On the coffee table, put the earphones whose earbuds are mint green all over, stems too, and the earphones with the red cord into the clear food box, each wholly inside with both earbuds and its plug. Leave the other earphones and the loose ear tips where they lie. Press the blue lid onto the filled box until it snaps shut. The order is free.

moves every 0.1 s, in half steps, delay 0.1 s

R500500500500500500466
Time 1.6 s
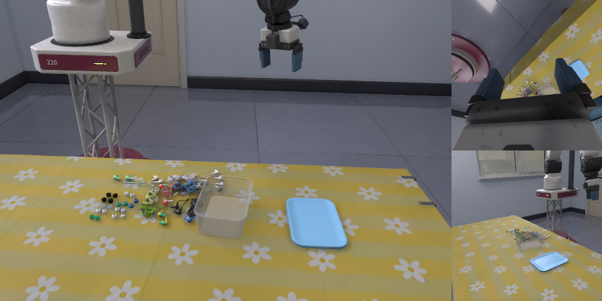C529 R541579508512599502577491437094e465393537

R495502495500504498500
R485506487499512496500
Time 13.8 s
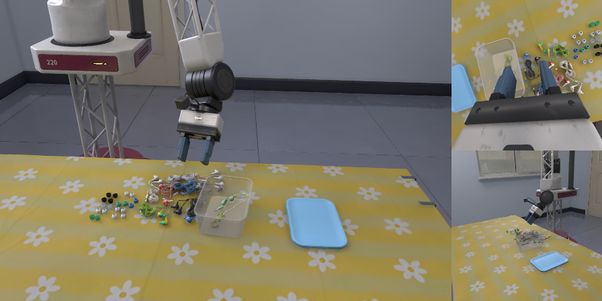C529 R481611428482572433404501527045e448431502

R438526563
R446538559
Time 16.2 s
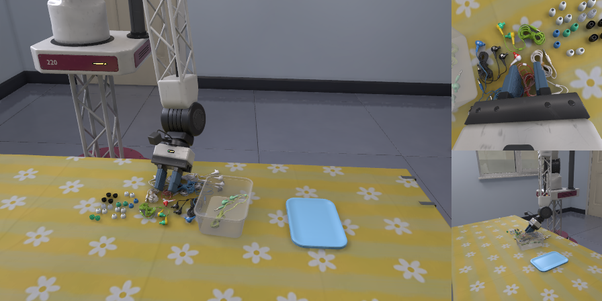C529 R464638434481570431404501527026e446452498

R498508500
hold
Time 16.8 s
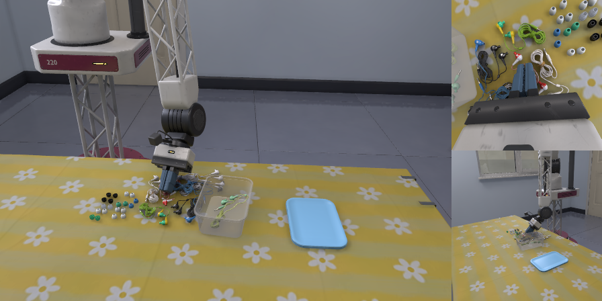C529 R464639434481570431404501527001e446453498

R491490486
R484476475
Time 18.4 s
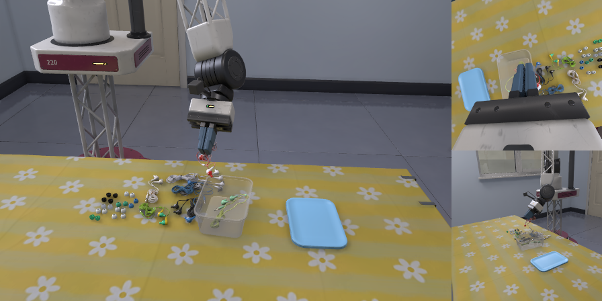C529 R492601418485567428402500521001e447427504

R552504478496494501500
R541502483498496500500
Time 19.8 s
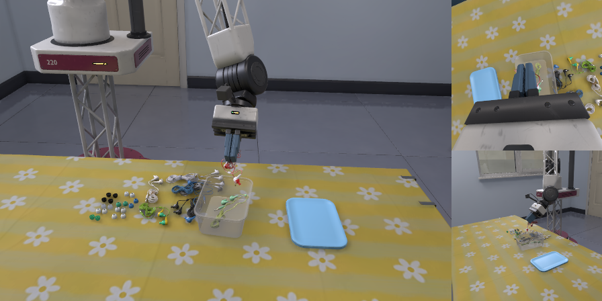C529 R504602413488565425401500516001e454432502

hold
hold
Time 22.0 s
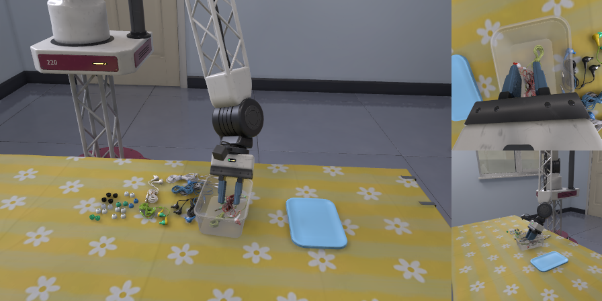C529 R504630413491581442401500516024e461449489

R508432506500500500526
R525436494496498501500
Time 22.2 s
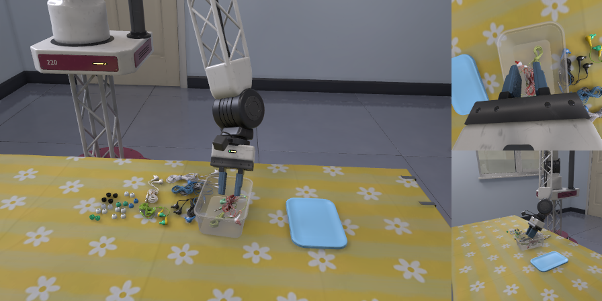C529 R505624414491581442401501516024e460445491

R544454478494496501500
R565480459490494502500
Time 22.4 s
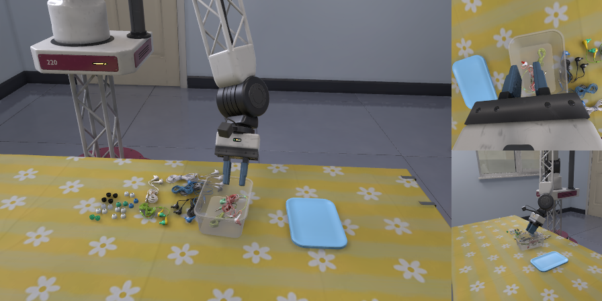C529 R508618413491580440401501515024e459439493

R583496442486492503500
R590506437484490502500
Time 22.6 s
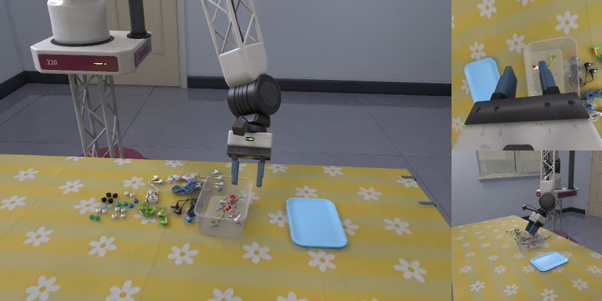C529 R516616408492577437401500513049e462440492

R591508432484490502500
R588514437484490502500
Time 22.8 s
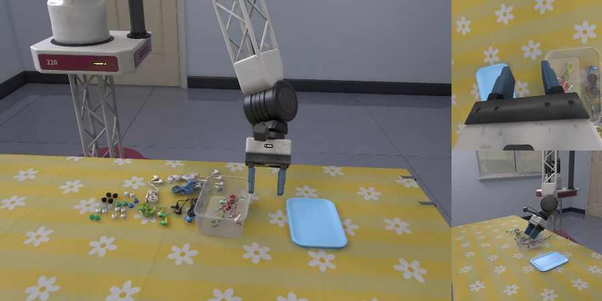C529 R526617401494574432400500509050e466445491

R585520440486490501500
R582534445490494500500
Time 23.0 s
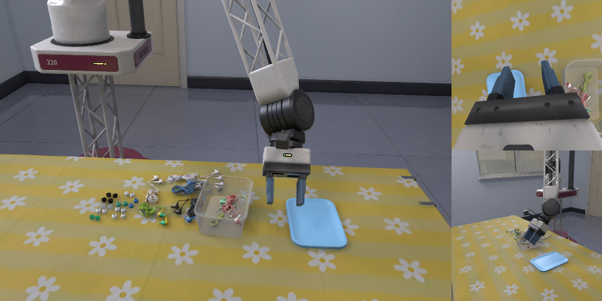C529 R535618395496570428400500505050e471452489

R576554448494496499500
R568568456
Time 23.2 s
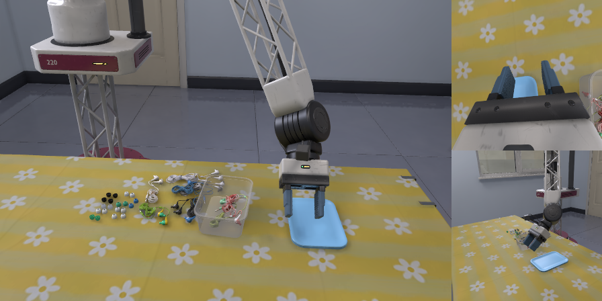C529 R544623389497568426400500504050e475459486

R553574463
R532564478
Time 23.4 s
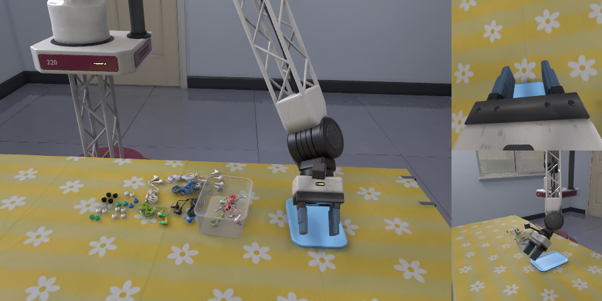C529 R551630384497567426400500503050e480469483

R512550491
R503526497
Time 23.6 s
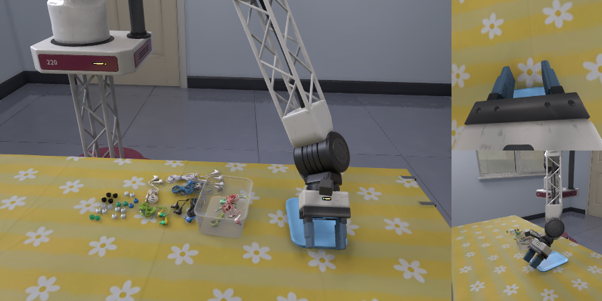C529 R554637382497567426400500503050e483477481

hold
hold
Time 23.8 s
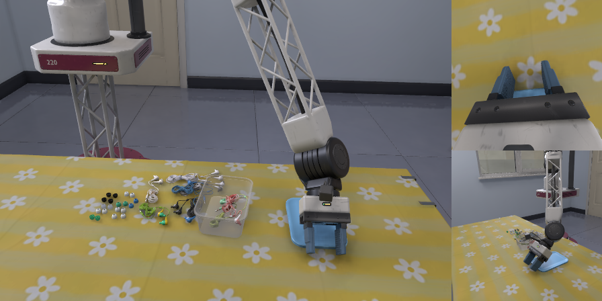C529 R554639382498567426400500503050e484480481

hold
R502500518
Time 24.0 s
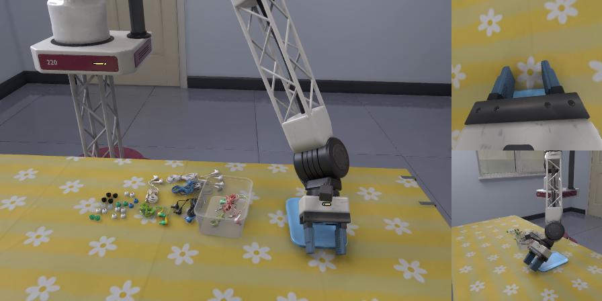C529 R554639382498567426400500503050e484480481

R503500540
R504500563
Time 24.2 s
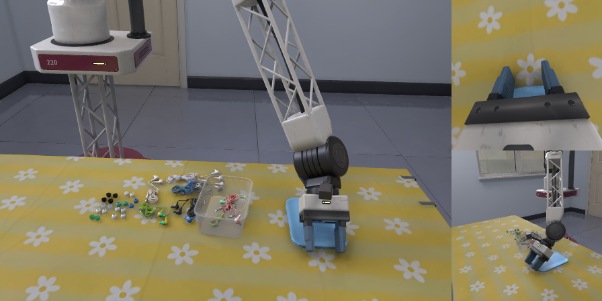C529 R554639385498567426400500503050e484480481

R503500579
R504502589
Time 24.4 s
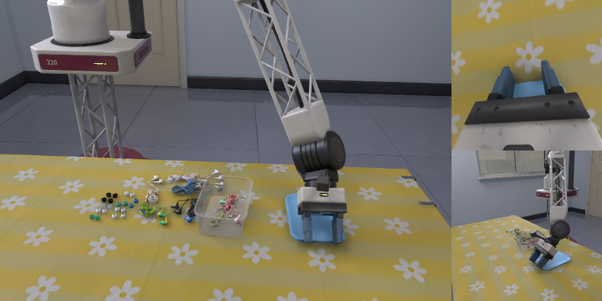C529 R555638392498567426400500503050e485478485

R506502591
R504502591
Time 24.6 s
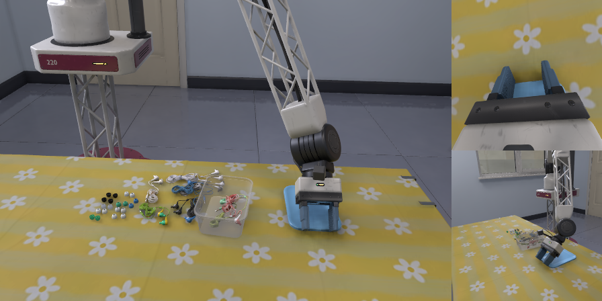C529 R555638402498567426400500503050e486475490

R505502593
R504502591
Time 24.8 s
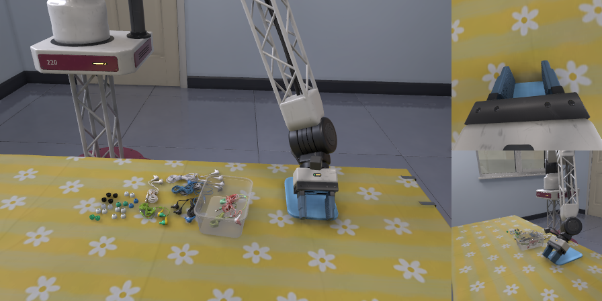C529 R555638412498567426400501503050e487473495

R506502589
R503502579
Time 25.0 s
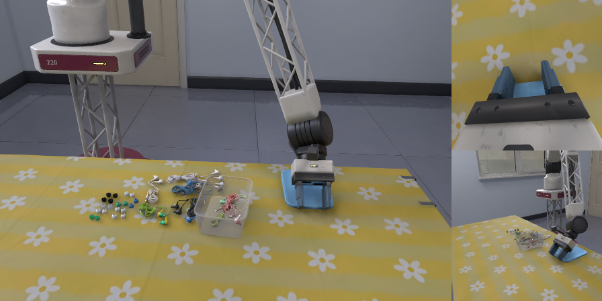C529 R555638422498567426400500503050e488471501

R505502567
R500502547
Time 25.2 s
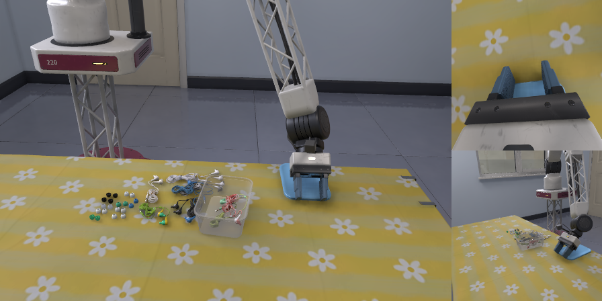C529 R556638430498567426400500503050e490469506

R500502527
R501502512
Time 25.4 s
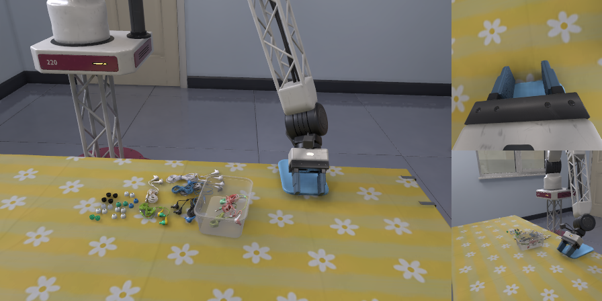C529 R556638435498567426400500503050e491468509

hold
hold
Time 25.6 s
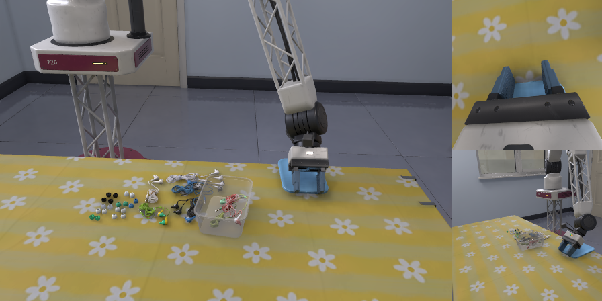C529 R556638436498567426400500503050e491468510

hold
R502486498500502500486
R502468498500500502500
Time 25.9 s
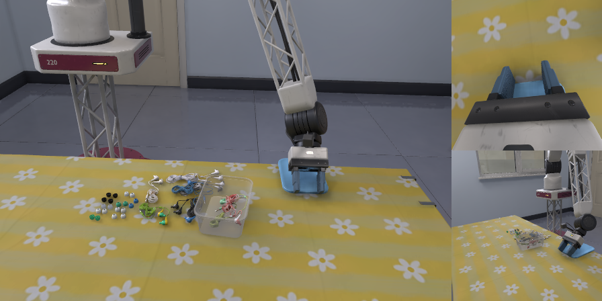C529 R556638436498567426400500503050e491468510

R502452510496492509500
R500452527492486520500
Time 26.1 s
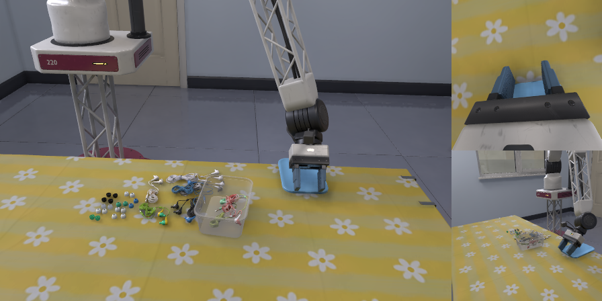C529 R556634436497566425400499502039e490463511

R503460540487478534500
R501472549485472542500
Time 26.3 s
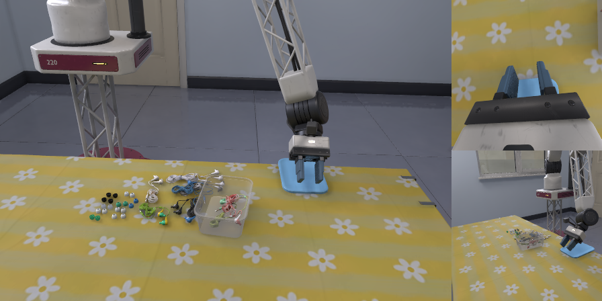C529 R556630438497564423400493498036e490461513

R503478557484468547500
R505480558482470547500
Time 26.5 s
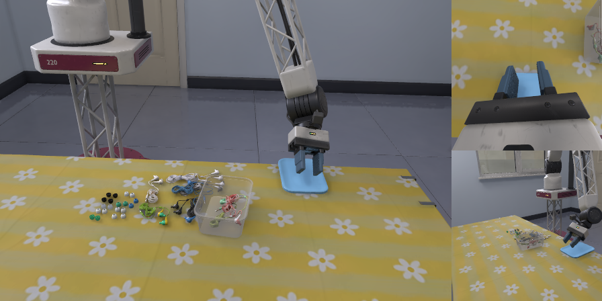C529 R556626445495558418405472486036e493458519

R504486565482472547500
R503490569482474547500
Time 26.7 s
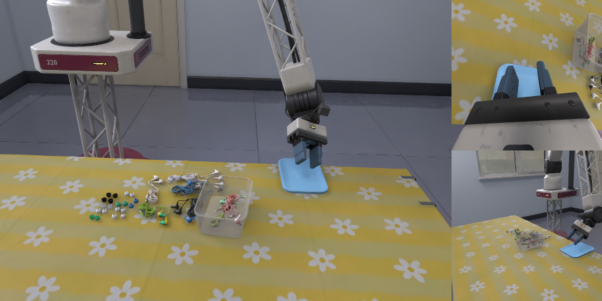C529 R556624452495551414413455478036e496458524

R503498577482476549500
R504506583483480551500
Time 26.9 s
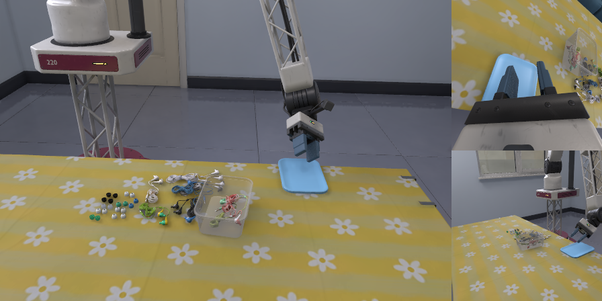C529 R557623460496544410425439474036e499459529

R505510587481482551500
R505510587481482551500
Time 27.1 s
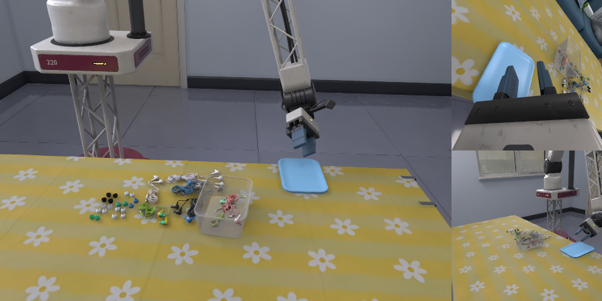C529 R557624467495539408437427473036e501460532

R503516585481482553500
R505522577481484551500
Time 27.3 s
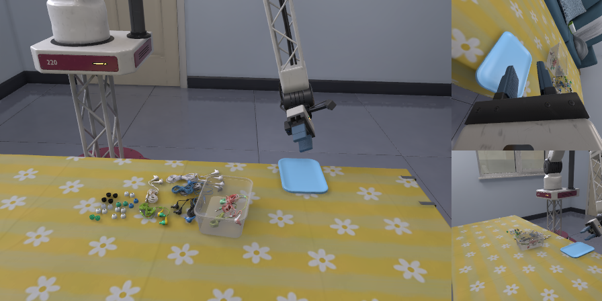C529 R557625478495529404459412476036e507465542

R505548558480486550500
R504570536480490546500
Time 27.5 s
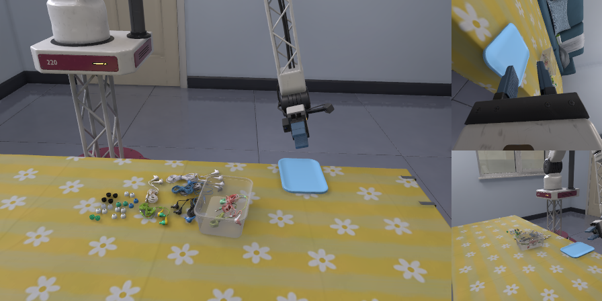C529 R557627485495523403473406479036e509468545

R497570507483494533500
R498552484490496519500
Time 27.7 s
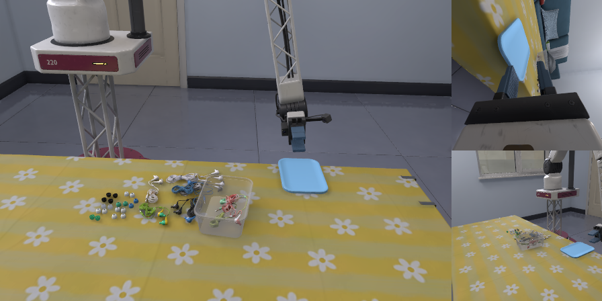C529 R558634489496514401491401486036e514478548

R500528484496498509500
R501510494
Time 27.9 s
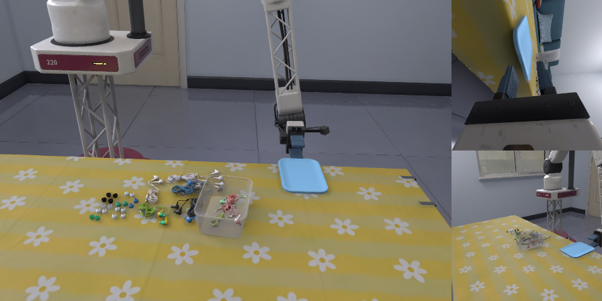C529 R558640487496510401499400491036e516485546

hold
hold
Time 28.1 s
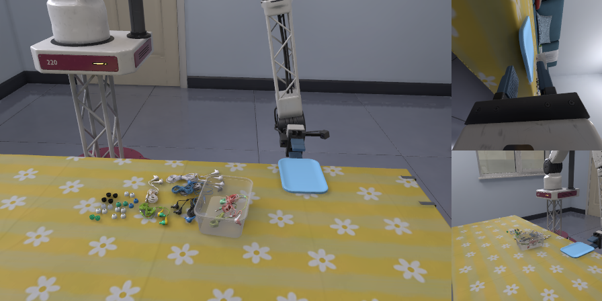C529 R558641487497509400500400491036e516487546

R497502488
R497502476500498500500
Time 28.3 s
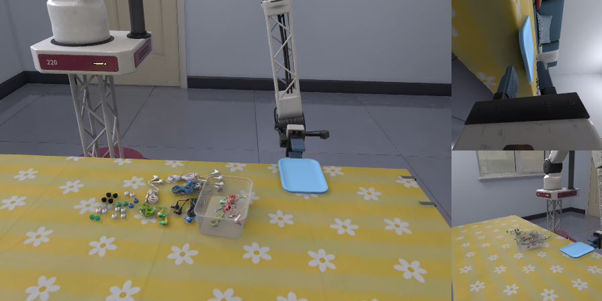C529 R558641486497509400500400491036e516487545

R495502470
R496502474
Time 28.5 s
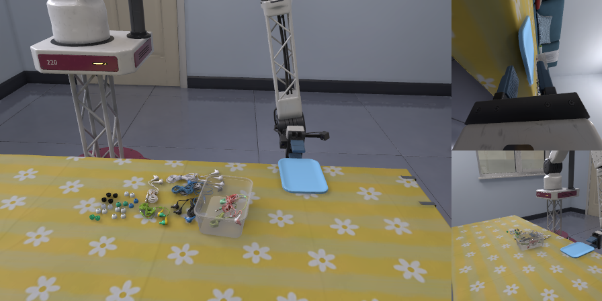C529 R557642484497509400500400491036e516487544

R496502484
hold
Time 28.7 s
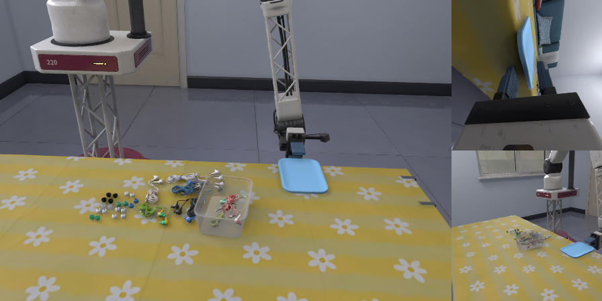C529 R557642481498509400500400491036e515487541

R500500500
R500500500500498500464
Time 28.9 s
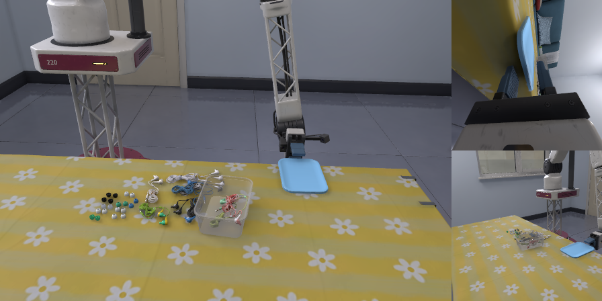C529 R557642481498509400500400491036e515487541

R500500500
hold
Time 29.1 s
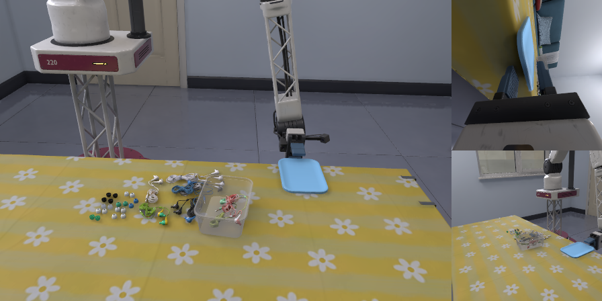C529 R557642481498509400500400491036e515487541

hold
hold
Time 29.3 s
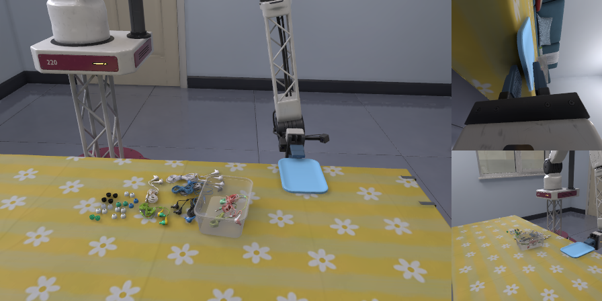C529 R557642481498509400500400491017e515487541

hold
hold
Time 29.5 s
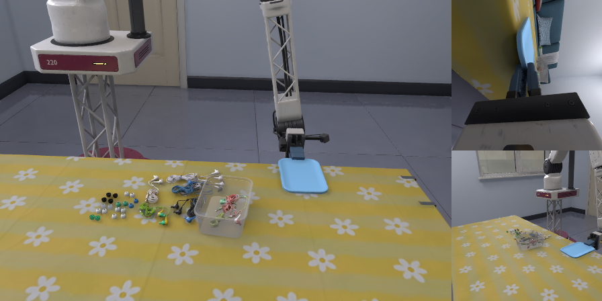C529 R557642481498509400500400491007e515487541

hold
R500490500
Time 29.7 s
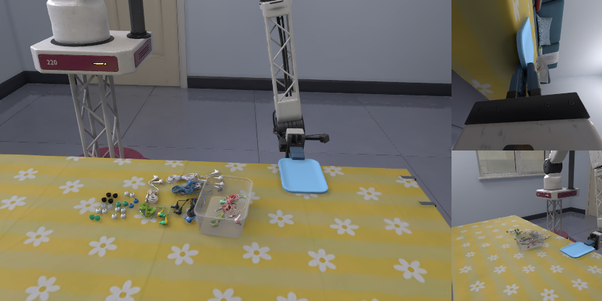C529 R557642481498509400500400491007e515487541

R500474498
R499452496
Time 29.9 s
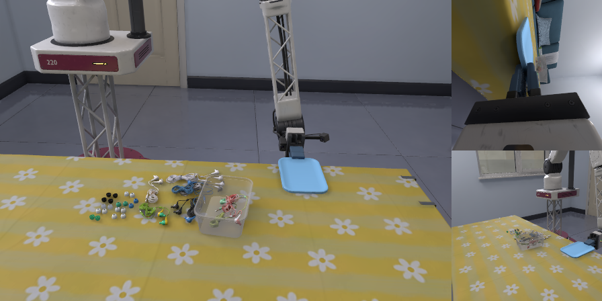C529 R557640481498509400500400491006e515487541

R499434494
R487430487e484432491
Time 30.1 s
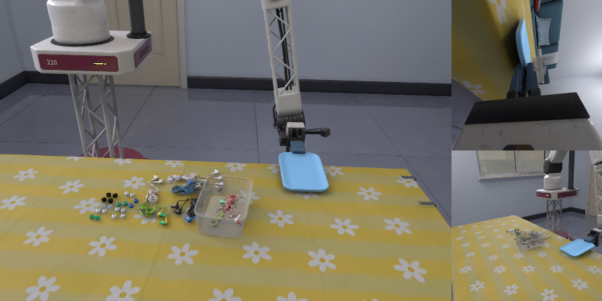C529 R557634480499509400500400491006e513482541

R472434474
R454444459
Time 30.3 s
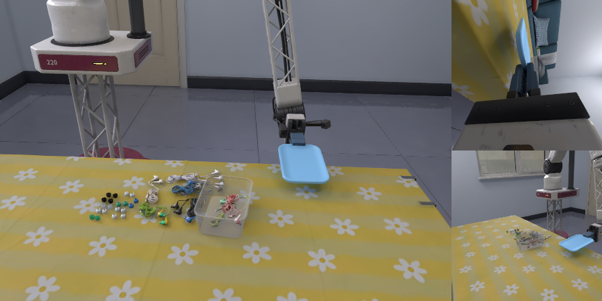C529 R555627478499509400500400491006e512475540

R439454448
R429464438
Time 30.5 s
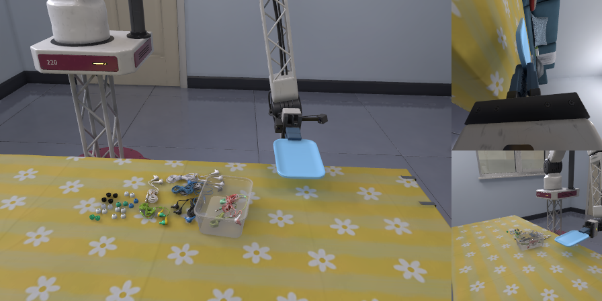C529 R549621473499509400500400491006e508468537

R426472435500502498500
R422484436500506498500
